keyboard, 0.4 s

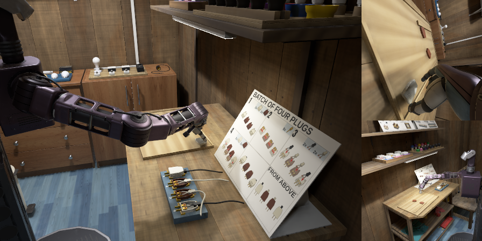R 70 545 1008, 43 87 24, -50 0 87, 38, tips 12 4 105, 12 74 106, 6 36 62, -8 34 55, -18 32 50. Base. Camera 587, -1 42 91, 100 2 0

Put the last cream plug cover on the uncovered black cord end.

> f15 l1
